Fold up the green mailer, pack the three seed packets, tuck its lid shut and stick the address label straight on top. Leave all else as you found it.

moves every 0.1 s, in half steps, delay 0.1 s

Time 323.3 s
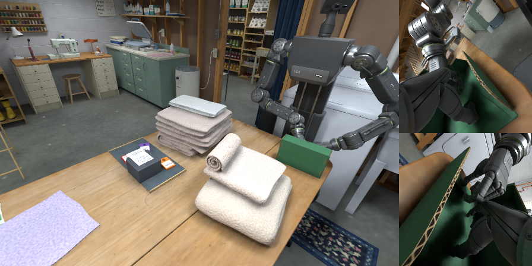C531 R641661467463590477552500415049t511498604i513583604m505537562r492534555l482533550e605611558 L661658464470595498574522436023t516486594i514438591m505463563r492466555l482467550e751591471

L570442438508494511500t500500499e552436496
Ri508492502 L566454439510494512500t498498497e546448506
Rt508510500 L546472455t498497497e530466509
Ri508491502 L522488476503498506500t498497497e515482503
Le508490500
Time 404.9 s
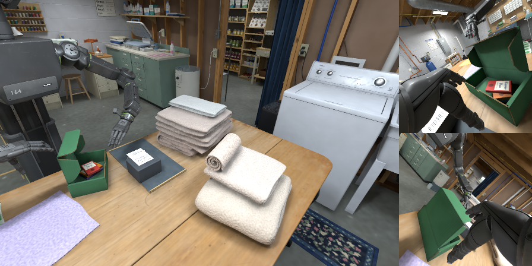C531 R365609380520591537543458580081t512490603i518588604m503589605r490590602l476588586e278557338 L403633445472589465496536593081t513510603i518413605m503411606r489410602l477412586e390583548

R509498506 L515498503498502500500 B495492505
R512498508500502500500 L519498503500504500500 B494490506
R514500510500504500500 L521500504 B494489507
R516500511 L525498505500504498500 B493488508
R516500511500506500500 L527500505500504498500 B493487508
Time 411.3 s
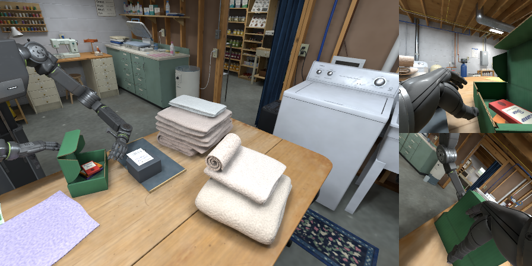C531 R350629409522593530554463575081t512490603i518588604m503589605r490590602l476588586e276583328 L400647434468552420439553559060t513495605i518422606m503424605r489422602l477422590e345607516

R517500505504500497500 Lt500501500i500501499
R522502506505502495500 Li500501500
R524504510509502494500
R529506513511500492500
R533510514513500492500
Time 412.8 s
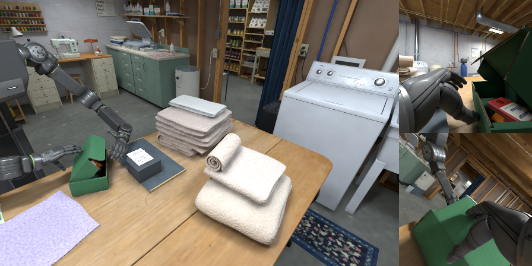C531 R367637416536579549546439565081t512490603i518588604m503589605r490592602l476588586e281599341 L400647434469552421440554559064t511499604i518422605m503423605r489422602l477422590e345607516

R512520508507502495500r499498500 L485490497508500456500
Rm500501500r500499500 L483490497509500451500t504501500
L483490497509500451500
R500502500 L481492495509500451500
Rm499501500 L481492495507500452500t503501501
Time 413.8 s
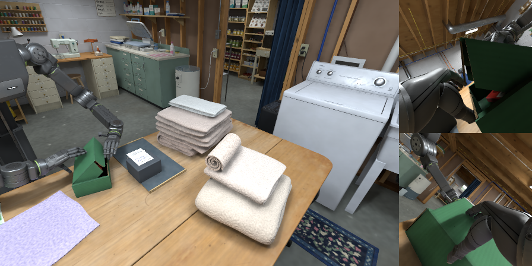C531 R370640417540575554544433561081t512490603i518588604m505592604r490592601l476588586e279606348 L396646433506570429478571567063t513500605i516426606m503423605r489422602l477422590e335609522

R505508503488500510500m497497501r499496502 Li504493499
R505510503484500513500m497496502r499495502 Lt504498500i504491499
R506510501483500515500m498495502 L498498498498502498500t504497500i503493499
R504508499481500516500r500496501 L500498498496502509500
R504510499479500516500m499495501e562442460 L502496500495502517500t503497501i502495500
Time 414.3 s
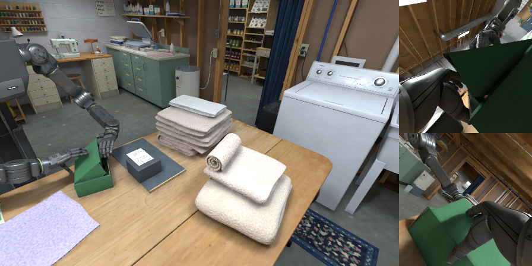C531 R371641418535580548547440565081t512490603i518588604m503592605r489590603l476588586e284602345 L395646433519570431491571570066t513501604i518422605m503423605r489422602l477422590e332610523

R504510499479500516500m499494501e566438463 L504496499494500523500t502497501
R504510499479500516500m499494501e567436469 L504496501496500523500i501496500
R502510500481500516500m499493501e563442478 L504498499495500519500
R502510498481500516500m500493501r501499500e555452488 L502496500497500515500i501497499
R502510498482500514500r501500500e542464494 L500496498496500511500
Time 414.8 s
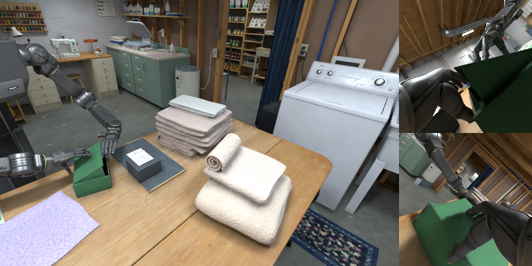C531 R372642418528588538552453572081t512490603i518588604m503592605r489588603l476588586e295591338 L396646433510570429483572568064t514499605i518421606m503423605r489422602l477422590e334610523

Rm500493502 Lt500499500
Rr500502499 Lt498501499
hold
Li502498500
Lt499501500
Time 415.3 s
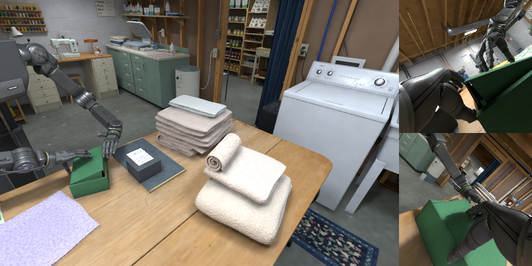C531 R372643417523592532554461575081t512490603i518588604m503589605r490589602l476588586e300587337 L396645433507569428479572566064t513498604i517421605m503423605r489422602l477422590e334610522

L498498500
R500504498496500503500 L507496503
R500504500494500503500m500496501 L516492507
R500506500491500508500 L529474513500500500500i502499499
R502506502488500510500 L538456519500496498500i500502500
R502506502482500514500 L546444528497486494500i499502500
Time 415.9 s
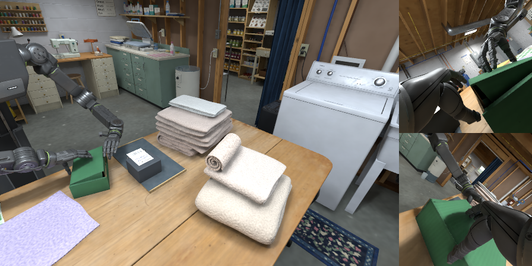C531 R372644417522593530554463576081t512490603i518588604m503589606r490590602l476588586e301587338 L398644434507569428479572566066t513499604i519420605m503423605r489422602l477422590e336609522

R505508503479500516500m500497500 L547442536492474491500e493490528
R504508501477500517500 L542450539490464488500i499501500
R504508501478502514500 L534462540487458486500
R502508500 L528472540487456484500
R500510500m500498501 L525476538487456484500
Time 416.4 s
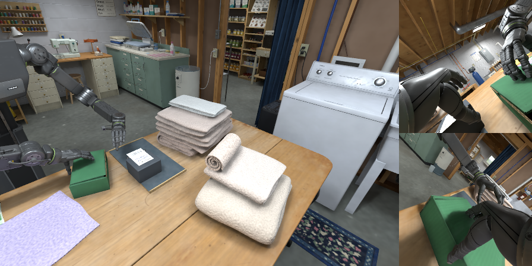C531 R373646417513598518557478579081t512490603i518588604m504588605r490590602l476588586e305587340 L408634440523565427473576559064t513499604i518422605m503423605r489422602l477422590e334608527

R498510500496500503500 L525478538489456484500
R498512500m499499501 L525478538489454484500
R498512500m499500500 L525480538489454484500
R498514500 L525480536487456486500
R500514500 L519488527492468489500
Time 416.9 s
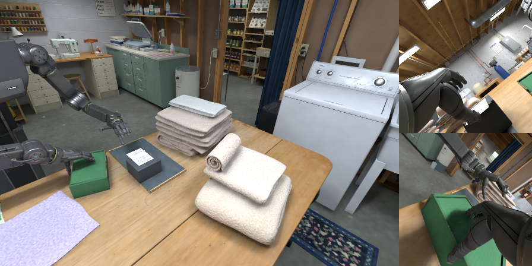C531 R373647417511598515557482580081t512490603i518588604m504588605r490590602l476588586e306587341 L414629448551555433466584543064t513499604i518422605m503423605r489422602l477422590e321614522

R502512502
R505510503i500501500m499499502
hold
R505508503m498500502
R503504504
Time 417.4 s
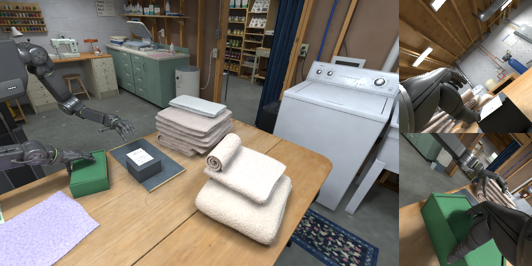C531 R374647417512598515557481580081t512490603i518589604m504590605r490590602l476588586e306588341 L416628451562550439464586535064t513499604i518422605m503423605r489422602l477422590e315617516

R500502502
R498498500
R498498500m498498501
R496496501
R496494499m498497501
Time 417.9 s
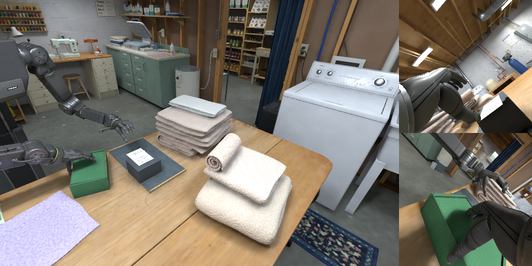C531 R374647417511598515557482580081t512490603i518589604m503591605r490590602l476588586e306587342 L417628451562550440464587535064t513499604i518422605m503423605r489422602l477422590e315617516

R496494499m499497501
R496492499
R494492499
R494490499m501500499
R496488499m501501499
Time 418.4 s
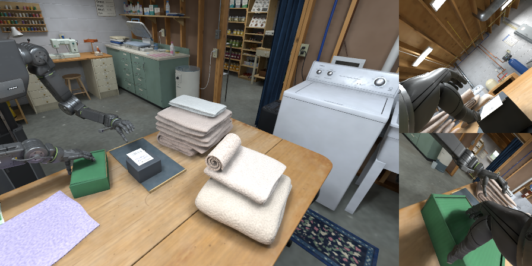C531 R373646417510598514558483580081t512490603i518589604m502588606r490590602l476588586e306587341 L417628451562550439464587535064t513499604i518422605m503423605r489422602l477422590e315617516

R496484499m501502499 L498498500
R496480499
R496474501
R496472501
R496478501
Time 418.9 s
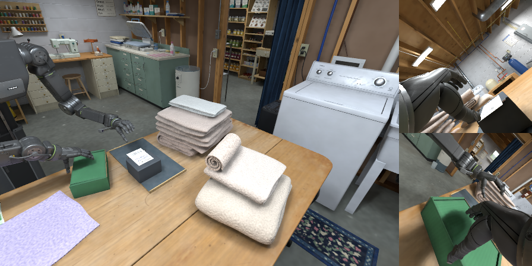C531 R373643417510599514558483580081t512490603i518589604m503590605r490590602l476588586e306586340 L417628451562550439464587535064t513499604i518422605m503423605r489422602l477422590e315617516

R496486501
hold
hold
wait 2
Lt500501500i500498500m500499500r500501500
Lt500505501i501496501m501496501r500515497l500506502
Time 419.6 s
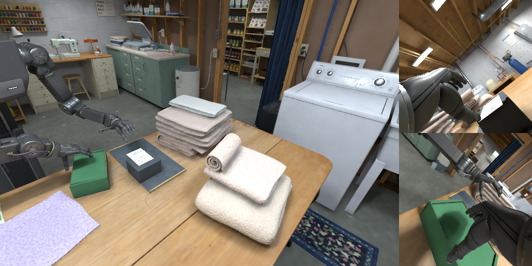C531 R373640417510599514558483580081t512490603i518589604m503590605r490590602l476588586e305585339 L417628451562550439464587535064t513499604i518422605m503423605r489422602l477422590e315617516

Lt500508500i501491500m501492501r501535484l503528500
Lt500509499i502491499m502490500r502542464l506545482
Lt500506498m501492499r502529460l505539462
Lt500504499l502518463
Ll499501477
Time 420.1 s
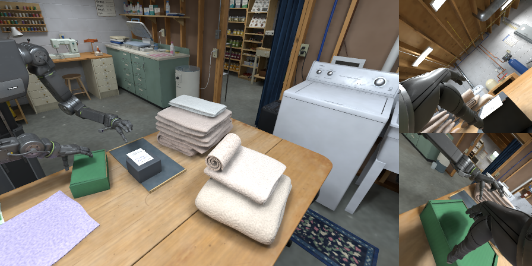C531 R373640417510599514558483580081t512490603i518589604m503590605r490590602l476588586e305585339 L417628451562550439464587535081t512509604i520411604m505412605r491466565l483469566e315617516

Ll499497492
Lr500500496l500499495
R501494496t500503501i500493501m500496500r500496500l500497502 L498502500t500497501i500507501m500505500
R507478482500498500500t500504501i500492501m500495500r500495500 L500512498t500491501i500513501m500510500
R516466466498494500500t500504501i500493501r500495500l500497502 L501522496t500489501i500514501m500513500
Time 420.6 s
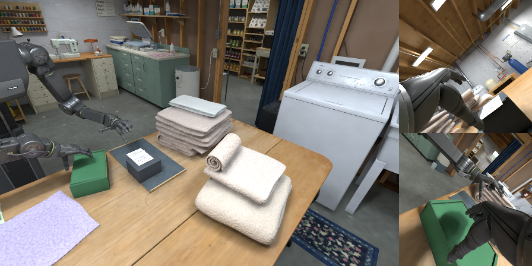C531 R373640417510599514558483580081t512491604i518585605m503588605r490588602l476587586e305585339 L417628451562550439464587535081t512509604i520415605m505413605r492467556l482467550e315617516

R529460450496486501500t500506501m500495500r500495500l500496502 L505530495t500489500i500512500m500513500
R541466439492476501500t500503501i500499500m501500500 L505534495t500489500i500512500m500513500e508506476
R553474433491468504500t500507501i500496500m500499500 L505536495t500488500i500511500m500512500
R558482432489460504500t500502500i499500500m500498500 L503536495t500486500i500507500m500511500
R561486434489458504500t500504500i500498500 L505534495t500489500i500505500m500505500
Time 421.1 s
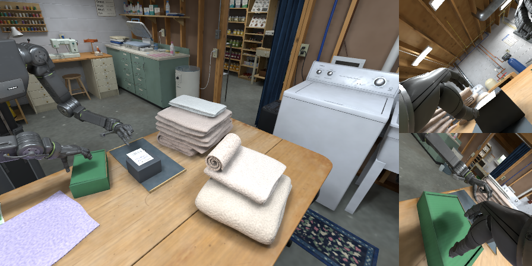C531 R380634406507599511547487587070t512499605i518579605m503584605r490582602l476582589e309578337 L418634450562550439465587535045t512491605i520435605m505433605r492467556l482467550e316619512

R561490434489456504500t500496499i500502500m500499500l500502499 L505534495t500496500i500503500m500504500
R561490434489454504500t501500500i500499500m500499500l500499500 L505534495t500497500
R561492434489454504500t500498499i500502500l500499500 L503532495i500503500m500502500
R561492434488454502500 L501522496t500501500i500501500m501500500
R554492441488460502500 Lt500499500
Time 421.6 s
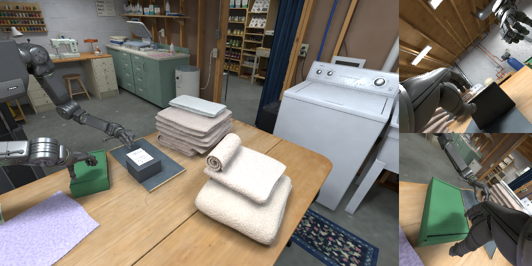C531 R392632392501600504519495598070t513498605i517580605m503581605r490582602l477581589e319575344 L419641449562550439465587535032t512483605i520439605m505439605r492467556l482467550e317620506

R535492459492472501500 Lm500500501
R516494479 L502500498m500501500
L510500488
L522500476
L532502465
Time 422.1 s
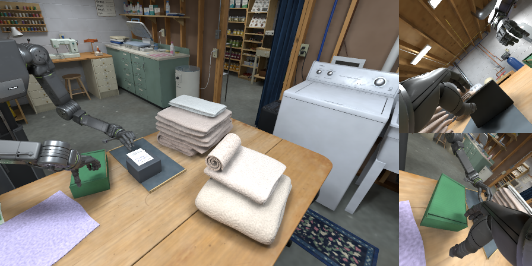C531 R398631386500600501504499600071t513498604i518581605m503581605r490582602l477581589e329572353 L420642448562550439465587535031t512483605i520439605m505439605r492467556l482467550e318620505

L536502463
L532502465
L523502473
L513500483
hold
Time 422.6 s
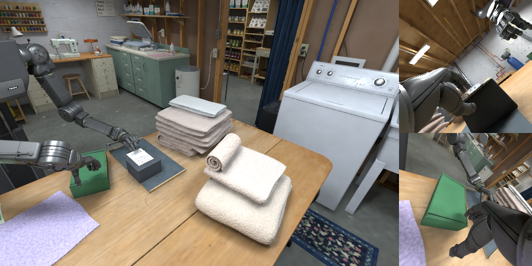C531 R398632386500600501504499600071t513498604i518581605m503581605r490582602l477581589e329572353 L427643442562550439465587535031t512483605i520439605m506439605r492467556l482467550e325619498

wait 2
Lt500499500i500502500m500501500
Lt500495500i500506500m500505500
hold
R498498500 Lt500495500i500506500m500505500
Lt500495500i500506500m500505500
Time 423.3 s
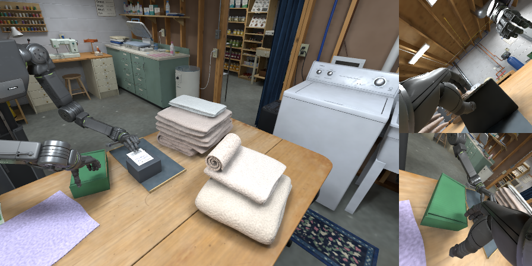C531 R398632386500600501504499600071t513498604i518581605m503581605r490582602l477581589e329572353 L427643441562550439464586535024t513479605i520444606m506443605r492467556l482467550e326619497

Lt500496500i500506500m500505500
Lt500496500i500506500m500505500
Lt500495500i500506500m500505500
Lt500495500i500506500m500505500
Lt500495500i500502499m500505500
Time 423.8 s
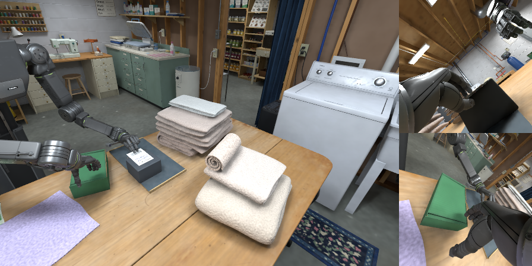C531 R398631386500600501504499600071t513498604i518581605m503581605r490582602l477581589e329572353 L427643441562550439464586535010t513473605i520452606m506450605r492467556l482467550e326619497

Lt500495500m500505500
Lt500495500i499500499m500503500
Lt500495500m500500499
Lt500496498i499502499m499503498
Lt501491496i499506498m499507497r500499498l500500499
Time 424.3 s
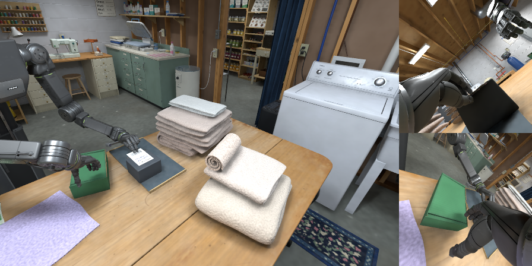C531 R398631386500600501504499600071t513498604i518581605m503581605r490582602l477581589e329572353 L427643441562550439465587535002t513467605i520453605m506452606r492467556l482467550e326619497

Lt501491496m499508497r500500497l501500498
Lt501490496i499506498m500508497
Lt501490496i499506498m499509496r500500498l501500498
Lt501489496r500500498l500500498
Lt501488495i498507497m499510495r500500498
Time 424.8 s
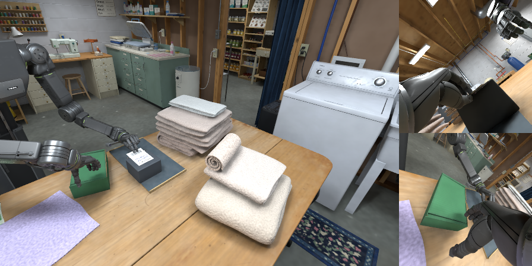C531 R398631386500600501504499600071t513498604i518581605m503581605r490582602l477581589e329572353 L427643441562550439465587535000t513465604i520454605m505453606r492466553l483467547e326619497

hold
Lr500500498l500499498
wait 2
Lt501489496r500499498l500499498
L498492500e504498511
L498480500e504498520
L500462500
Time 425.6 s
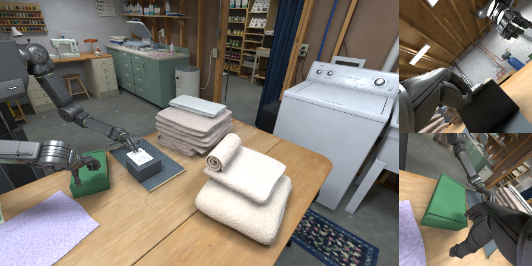C531 R398631386500600501504499600071t513498604i518581605m503581605r490582602l477581589e329572353 L427642441562550439465587535000t513465604i519454605m505453605r492466548l482465544e326619498

L498446502t501489496r500499499
L496436503498500500500
L494432503
L496430501497500496500m500506497r499499499
L498430500497500494500
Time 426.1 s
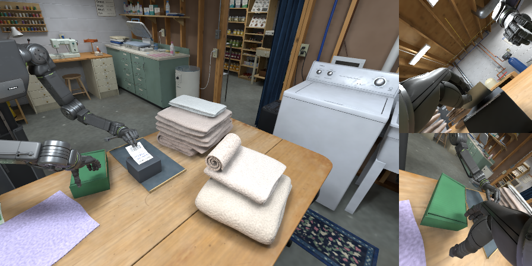C531 R398631386500600500504499600071t513498604i518581605m503581605r490582602l477581589e329572353 L427633441562550439464587535000t513464603i519455604m505456605r492465547l482465543e325618504

L498432498495500493500
L498432500493500493500
L498432500490500492500e509494515
L498432500490502490500
L498448500492500491500
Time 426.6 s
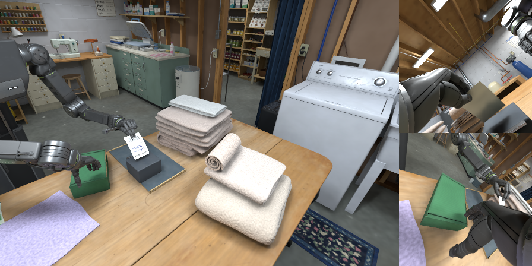C531 R398631386500600501504499600071t513498604i518581605m503581605r490582602l477581589e329572353 L427620441564546438467589532000t513464604i519455604m506456605r491464547l482465543e326617509

L498468500
L498484500497500496500
hold
Lt500490496
hold
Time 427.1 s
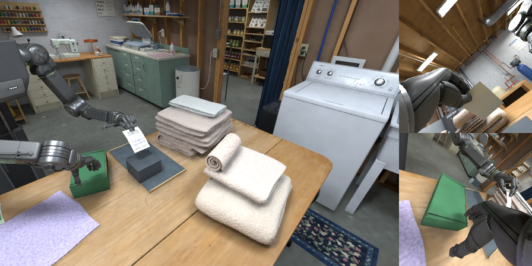C531 R398631386500600501504499600071t513498604i518581605m503581605r490582602l477581589e329572353 L427613441565541436471591529000t513464604i519455604m506456605r491464547l482465543e327617510

L487500496500502500500
R501498504500496500500 L461504485500508502500
R503498506 L427508471503516504500
R503498506 L399510460505524503500
L383512453507528503500
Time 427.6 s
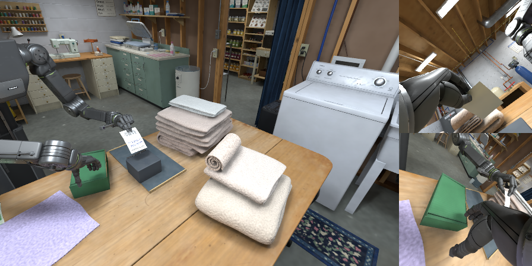C531 R399632386500600501502499600071t513498604i518581605m503581605r490582602l477581589e329572354 L423614439563542434471591530000t513464603i519455604m506456605r491464547l482465543e325617511

L374514448507530505500
L372514447507530505500e472490544
L372514447507530505500
L376514448507530505500
L383512451505530505500
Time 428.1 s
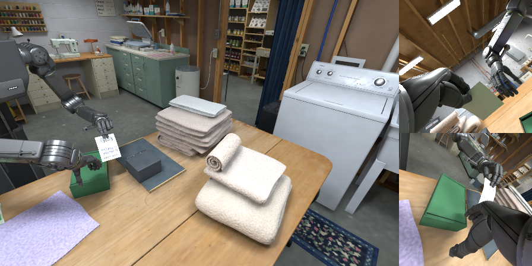C531 R399631386500600501502499600071t513498604i518581605m503581605r490582602l477581589e330572355 L399617429549547426475588539000t513464603i519455604m506456605r491464547l482465543e317616519

L399510460505526503500
L432506472
hold
hold
hold
